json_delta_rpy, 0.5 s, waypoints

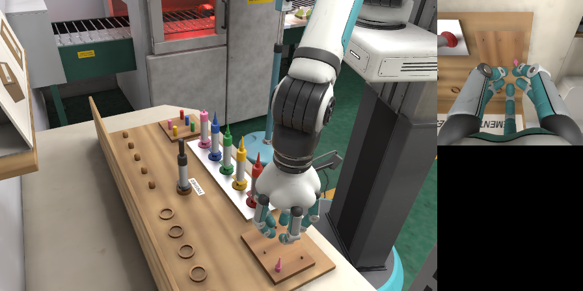R 406 481 131, 0 -1 -100, 51 86 -1, 23, tips 0 -19 146, 19 -6 146, 11 16 146, -11 16 147, -18 -6 147. Base. Camera 554 879 588, -7 -82 -56, -100 8 1

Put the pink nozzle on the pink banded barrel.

{"arm": {"position": {"x": -4.2, "y": 17.9, "z": -37.8}, "rotation": {"roll": 0.4, "pitch": -0.1, "yaw": 0.0}, "thumb": {"thumb_x": 0.0, "thumb_y": -0.1, "thumb_z": 0.0}, "index": {"index_x": 0.2, "index_y": 0.0, "index_z": 0.0}, "middle": {"middle_x": -0.5, "middle_y": -0.2, "middle_z": 0.1}, "ring": {"ring_x": 0.0, "ring_y": 0.1, "ring_z": 0.0}, "little": {"little_x": 0.5, "little_y": -0.5, "little_z": -0.4}}, "base": {"forward": 0.0, "left": 0.1, "turn_left": 0.0}}
